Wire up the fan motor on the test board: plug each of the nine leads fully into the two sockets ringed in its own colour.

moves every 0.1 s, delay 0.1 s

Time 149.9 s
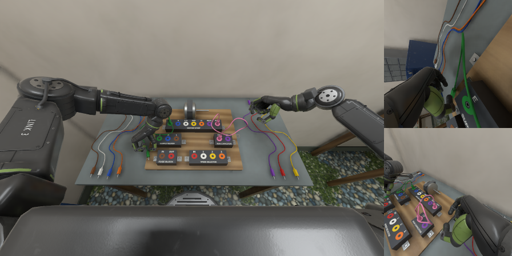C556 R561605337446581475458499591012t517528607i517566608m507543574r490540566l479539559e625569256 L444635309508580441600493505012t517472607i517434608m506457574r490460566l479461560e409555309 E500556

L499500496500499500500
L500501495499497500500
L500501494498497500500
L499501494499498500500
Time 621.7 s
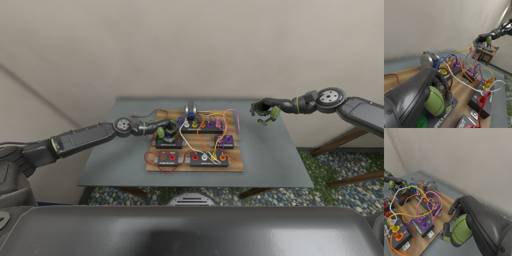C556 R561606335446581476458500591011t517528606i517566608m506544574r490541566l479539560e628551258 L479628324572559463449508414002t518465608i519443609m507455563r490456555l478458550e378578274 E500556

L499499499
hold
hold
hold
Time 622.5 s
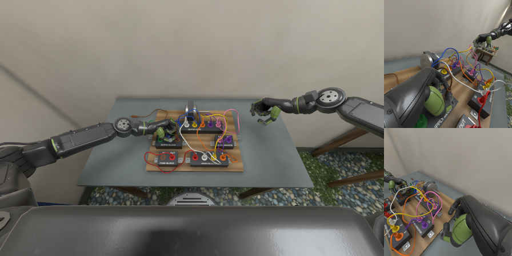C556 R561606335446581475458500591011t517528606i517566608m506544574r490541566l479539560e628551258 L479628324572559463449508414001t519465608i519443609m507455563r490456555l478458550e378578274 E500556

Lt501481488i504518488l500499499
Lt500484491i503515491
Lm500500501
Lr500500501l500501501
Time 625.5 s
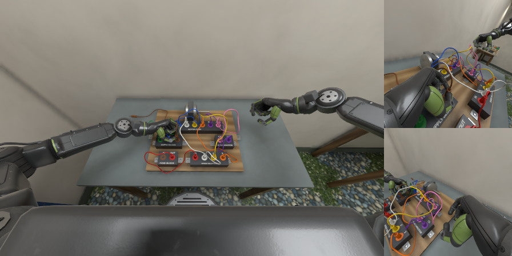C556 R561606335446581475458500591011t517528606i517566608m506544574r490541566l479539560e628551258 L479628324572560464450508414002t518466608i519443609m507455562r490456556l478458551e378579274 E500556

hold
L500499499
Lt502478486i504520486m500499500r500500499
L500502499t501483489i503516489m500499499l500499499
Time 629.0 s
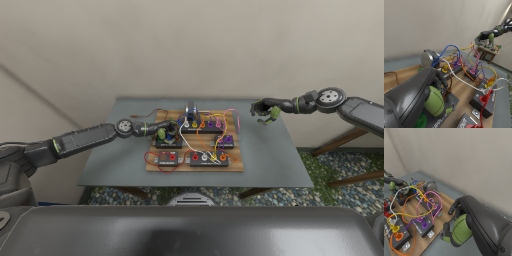C556 R561606336446581475458500591011t517528606i517566608m506544574r490541566l479539560e628551258 L479629324570562464450506414009t517470607i518436608m506457574r490460568l479461559e379578275 E500556

L502489498499500505500r501500500
L500493498500500504500r500500498
L500496499500500502500r500500498
Lr500500498
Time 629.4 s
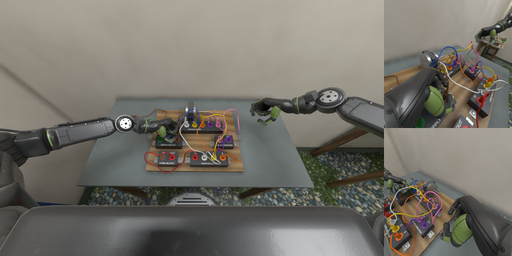C556 R561606335446581475458500591011t517528606i517566608m506544574r490541566l479539560e628551258 L480626323565567463450500413009t517470607i518436608m506457574r490460569l479461559e378569280 E500556

L499499499
Lr500500499
hold
Lt500495499i500505500
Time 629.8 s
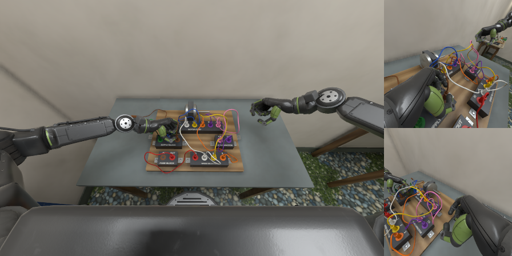C556 R561606335446581475458500591011t517528606i517566608m506544574r490541566l479539560e628551258 L480626323564567463450500413009t517470607i518436608m506457574r490460567l479461559e378569280 E500556

hold
Li501505500
Lt500498500i501505500
Li501505500
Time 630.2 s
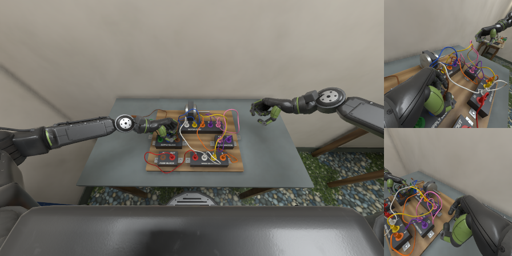C556 R561606335446581475458500591011t517528606i517566608m506544574r490541566l479539560e628551258 L480626323564567463450500413002t517465606i518441608m506457574r490460567l479461559e378569280 E500556

Lt500499500i500505500
Lt500498500i500505500
Lt500497500i500505499
Lt500497500i501505499
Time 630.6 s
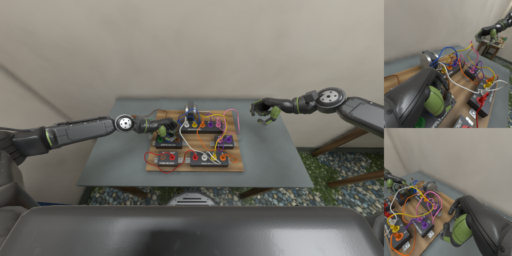C556 R561606335446581475458500591011t517528606i517566608m506544574r490541566l479539560e628551258 L480626323564567463450500413000t517464606i519447608m506457574r490460567l479461559e378569280 E500556

Lt500496500i501505498
Lt500498499i500503498
Lt501495497i501505496m500500499r500500498l500500499
Lm500500497r500500497l500500498
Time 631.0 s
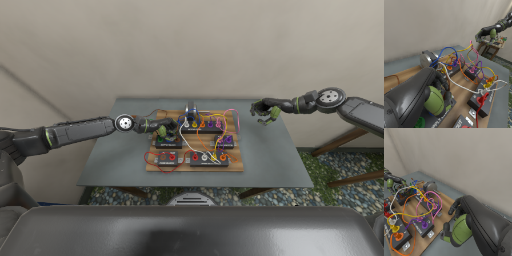C556 R561606335446581475458500591011t517528606i517566608m506544574r490541566l479539560e628551258 L480626324564567463450500413000t517463607i519447609m506457574r490460567l479461559e378569280 E500556

Lr500500497
Li501505497m500500497r500500497l500499498
L500500499
L500501499
L500503499r500499499
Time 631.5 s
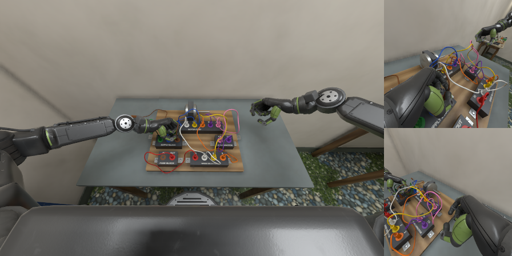C556 R561606335446581475458500591011t517528606i517566608m506544574r490541566l479539560e628551258 L480626323564567463450500413000t518463606i519448608m506457571r490460563l478460557e378569280 E500556

L499505499
L499507499
L499508499t500494498i501506497
L499509498
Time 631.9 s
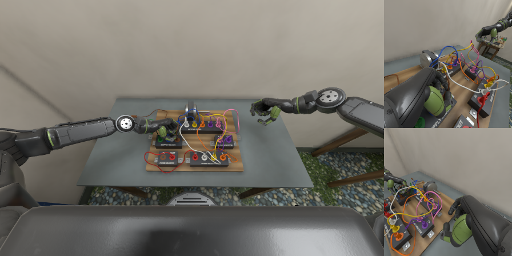C556 R561606336446581476458500591011t517528606i517566608m506544574r490541566l479539560e628551258 L480627324565567463450501413000t518463605i519448607m506457570r490459562l478460556e378570280 E500556

L499509498t500493498i501507497m500500499
L499509498
L499511498t500492497i501508496
L499513499t501491497l501500499
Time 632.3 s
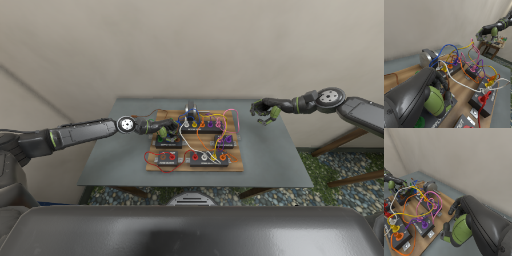C556 R561606336446581476458500591011t517528606i517566608m506544574r490541566l479539560e628551259 L480628324565567463450501413000t518463605i519448607m506457570r490459562l478460556e379571280 E500556

L498514499i501509496
L498515499t499490497i500509496
L498516499i500510496
L499500501500500500500t499489497i500510496m500500499r500500499
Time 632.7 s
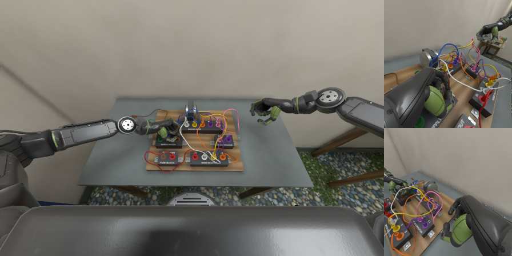C556 R561606336446581476458500591011t517528606i517566608m506544574r490541566l479539560e628551259 L480629325565567464450502413000t521463604i522449606m506457569r490459562l479460556e379572281 E500556

Lt499488497i501510496
Lt499488495i502511493l500500499
Lt500487494i503512492
Lt500486494m500499499
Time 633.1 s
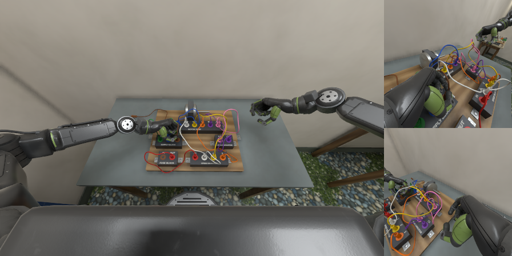C556 R561606336446581475458500591011t517528606i517566608m506544574r490541566l479539560e628551258 L480628324565567464450502413000t520463605i519449608m506457568r490459561l479460555e379572280 E500556

Lt500486493r500500499
Lt500485493i503513491
L499500500500500500500i503514491
Lt500484492i503514490m500500499r500499499
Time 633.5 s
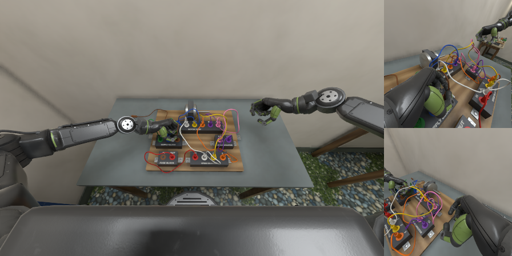C556 R561606336446581476458500591011t517528606i517566608m506544574r490541566l479539560e628551258 L480628325565567464450502413000t520463605i519449607m507456567r490459560l479460555e379572280 E500556

Li503515490l500499499
Lt500483491i503515489
L499499499i503516488
Lt500482490
L500500500i504517487m500500499
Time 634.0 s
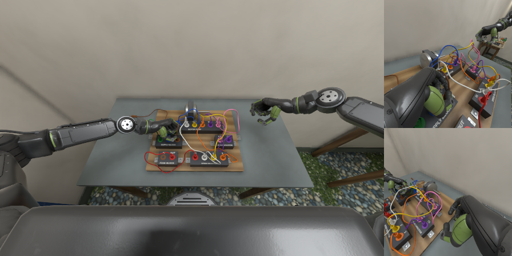C556 R561606336446581476458500591011t517528606i517566608m506544574r490541566l479539560e628551258 L480628324565567464450502413000t520463605i520449608m507456567r490458559l478459554e379571280 E500556

Lt501481489r499500499
Li504518487l500500499
Lt500484491i503514489m500500501r499500500l501500500
Lt499495497i501501496m500501503r500500502l501502503
Lt498506501i499489499m500500504r500501507l500501503
Lt498510503i498486500
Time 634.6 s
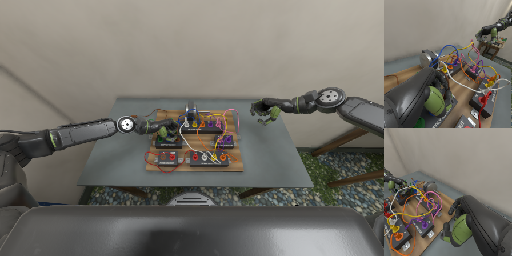C556 R561606336446581476458500591011t517528606i517566608m506544574r490541566l479539560e628551258 L480628324565567464450502413000t520462605i520447607m507456568r490459560l479460555e379572280 E500556

L500499500t497512503i497485501m500500506l500500502
Lt499506501i498490501r500500502
Lt500501499i499494500l501500502
Li499497500
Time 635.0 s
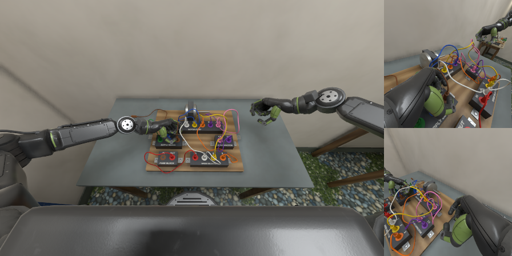C556 R561606335446581475458500591011t517528606i517566608m506544574r490541566l479539560e628551258 L480628324565567464450502413015t517473607i517431608m507456574r490459566l478460557e379572279 E500556

Ll500500501
Li500500501l500500501
L499499500i500501501
Li500502500
L497494501499500500500i500503500l501501501
L494486502
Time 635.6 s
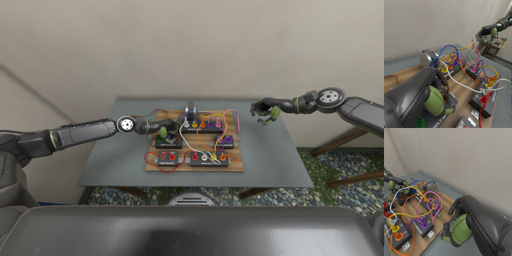C556 R561606335446581476458500591011t517528606i517566608m506544574r490541566l479539560e628551258 L480628324565567464450502413014t518472606i517432608m507456574r490459566l478460559e379572279 E500556

L490475504501499502500i500502500
L487466507502499504500
L485457509504498508500
L483449509506496512500
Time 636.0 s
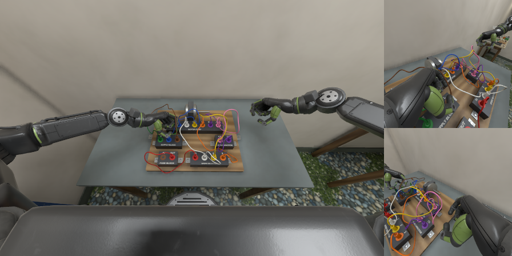C556 R561606335446581475458500591011t517528606i517566608m506544574r490541566l479539560e628551258 L475617327562570466451501413012t518472606i517434608m507456574r490459566l479461560e376565278 E500556

L481450510508495517500i500500499
L478457512509494520500
Re500500501 L471469517509493522500e499473500
L465483523508493523500
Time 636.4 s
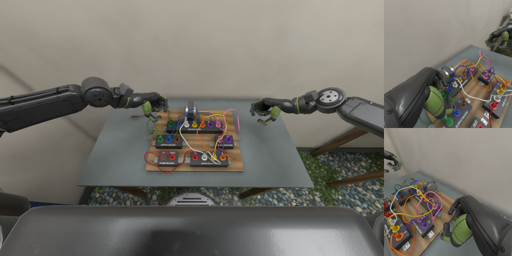C556 R561606335446581475458500591011t517528606i517566608m506544574r490541566l479539560e628551258 L466597333543588480459500409012t518472606i517434607m507456574r490459566l479461560e372550277 E500556

L458499528508493524500
L453511531508493524500i500500501
L450517532507494524500
L450520532506494524500e506497509
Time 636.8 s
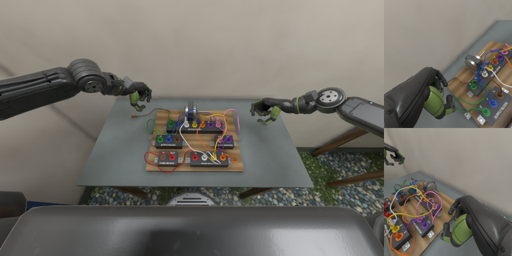C556 R561606335446581475458500591011t517528606i517566608m506544574r490541566l479539560e628551258 L445599346510599494469497405012t518472606i517434608m507456574r490459566l479461560e373544277 E500556

L454525530506494525500
L458531528505494525500
L464539524504494525500
L471547520504494525500
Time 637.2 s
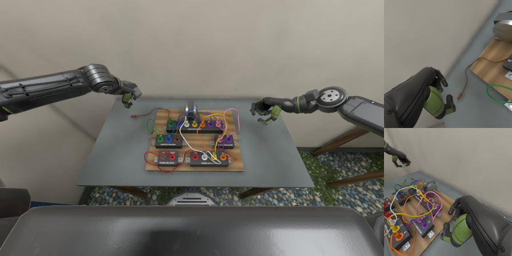C556 R561606335446581476458500591011t517528606i517566608m506544574r490541566l479539560e628551258 L424610360474597500480495402012t518472606i517434608m507456574r490459566l479461560e376544283 E500556

L478551515503495523500
L485552510502496520500e526522526
L490546506502498516500e524521521
L494537503501499511500e520521515
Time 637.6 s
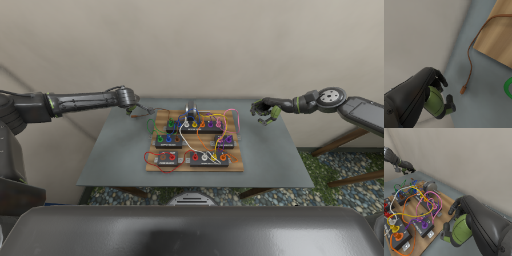C556 R561606335446581476458500591011t517528606i517566608m506544574r490541566l479539560e628551257 L414631366444583500489493401012t518472606i517434608m507456574r490459566l479461560e386553293 E500556

L496526500500499506500e513515509
L499514499
L500505499
hold
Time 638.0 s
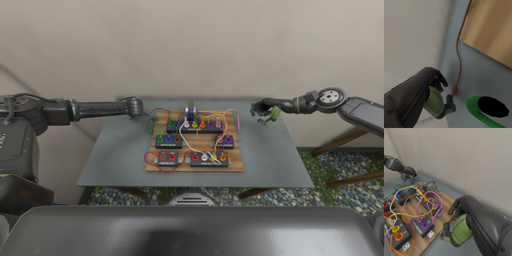C556 R561606335446581475458500591011t517528606i517566608m506544574r490541566l479539560e628551257 L412640367438578500491493401012t518472606i517434608m507456574r490459566l479461560e392558298 E500556

L500500499500500500500
L500500499
hold
hold
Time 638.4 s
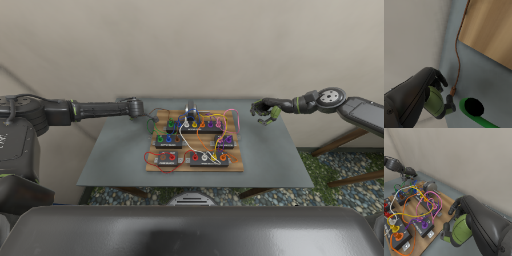C556 R561606335446581475458500591011t517528606i517566608m506544574r490541566l479539560e628551257 L412641367438578500491493401012t518472606i517434608m507456574r490459566l479461560e392559298 E500556

L499497498
L499495498501501500500
hold
L500498499500500500500
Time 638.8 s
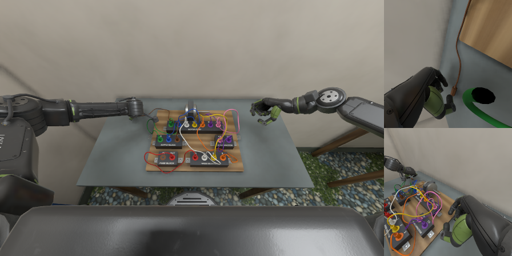C556 R561606335446581475458500591011t517528606i517566608m506544574r490541566l479539560e628551257 L412640367437578501490493401012t518472606i517434608m507456574r490459566l479461560e391559298 E500556

hold
hold
L499497499
L499494499
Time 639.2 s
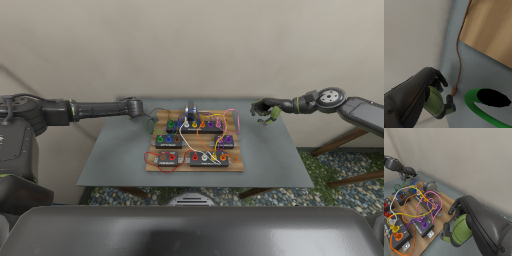C556 R561606335446581475458500591011t517528606i517566608m506544574r490541566l479539560e628551257 L412639367437578501490493401012t518472606i517434608m507456574r490459566l479461560e391558298 E500556

L499493499
L500494499
L500496499
hold
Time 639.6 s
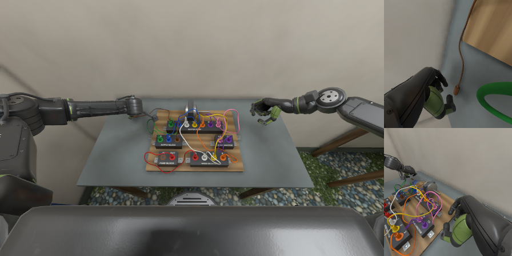C556 R561606335446581475458500591011t517528606i517566608m506544574r490541566l479539560e628551257 L412637366437578501490493401012t518472606i517434608m507456574r490459566l479461560e391557297 E500556

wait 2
L499501500500498500500
L499504500500496500500
L499505500500495500500
L499505500500494500500
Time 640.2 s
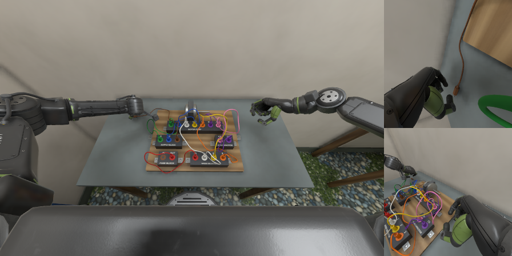C556 R561606335446581476458500591011t517528606i517566608m506544574r490541566l479539560e628551257 L412638367437578499493493400012t518472606i517434608m507456574r490459566l479461560e392558298 E500556

L499505499500494500500
L499505499500495500500
L499504499501496500500
L499504499
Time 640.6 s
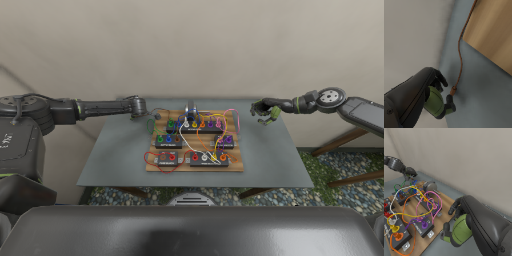C556 R561606335446581475458500591011t517528606i517566608m506544574r490541566l479539560e628551257 L412641367438578493502493400012t518472606i517434608m507456574r490459566l479461560e394560300 E500556

L499505499
L499505499
L499505499
L500505499
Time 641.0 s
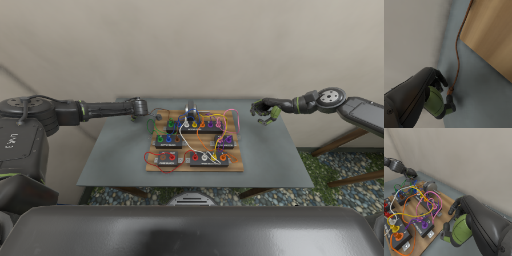C556 R561606335446581475458500591011t517528606i517566608m506544574r490541566l479539560e628551257 L412643366438578493503493400012t518472606i517434608m507456574r490459566l479461560e395562300 E500556

L500505499
L500505499
L500499499
hold
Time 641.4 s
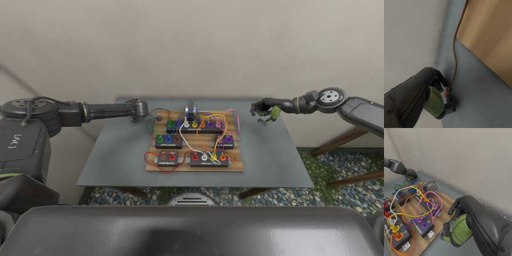C556 R561606335446581476458500591011t517528606i517566608m506544574r490541566l479539560e628551258 L411645367437578493504494400012t518472606i518435607m507456574r490459566l479461560e396563300 E500556

hold
L499499499
Li500499500
hold
Lt500495500i501505500
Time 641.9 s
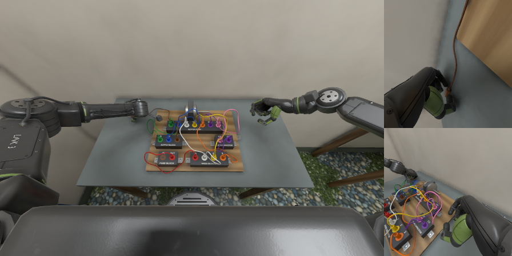C556 R561606335446581475458500591011t517528606i517566608m506544574r490541566l479539560e628551257 L412644366438578493503494400012t518472606i518434608m507456574r490459566l479461560e396563300 E500556

L500500500
Li500505500
Lt500498500i500505500
Li500505500
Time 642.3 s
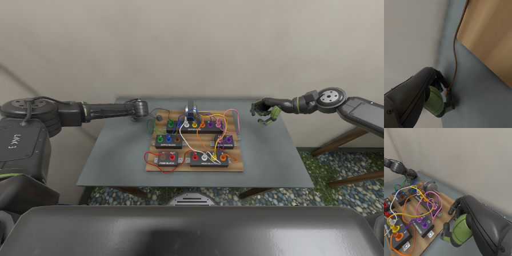C556 R561606335446581475458500591011t517528606i517566608m506544574r490541566l479539560e628551257 L412645367438578493503494400005t518468606i518439608m507456574r490459566l479461560e396563300 E500556

Lt500498500i501505500
Lt500496497i501506497m500500499r500500499l500500499
Lt502485491i503514491m500500497r500500497l500500498
Lt503477485i504520484l501500497
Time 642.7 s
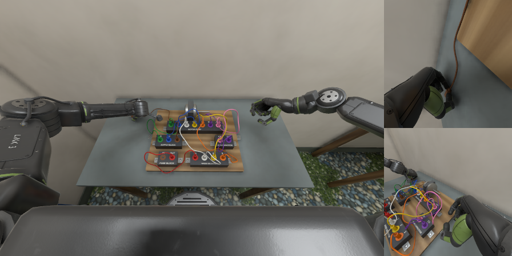C556 R561606335446581476458500591011t517528606i517566608m506544574r490541566l479539560e628551257 L412645367438578493503494400003t517467607i518442608m507456574r490459566l479461559e396563300 E500556

Lt503481488i504517488m500500497r500500497
Lt502484491i503515491m500500497r500500497l501499497
L500500499t502485492i502514493m500500497
Lt501487493i502512494m500500497r500500497l500500498
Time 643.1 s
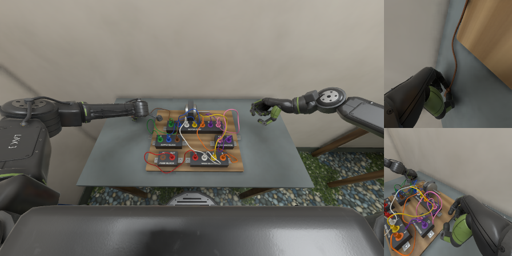C556 R561606335446581475458500591011t517528606i517566608m506544574r490541566l479539560e628551257 L412645367438578493503494400002t518466606i519443607m507456570r490460562l479461556e396563300 E500556

Lt501484491i503514492m500500497r500500497l500500498
Lt502481489i502517489m500500497l500500498
Lt503479487i502519487m500500497r500499497l500499498
Lt503476484i504521485m500500497l500499498
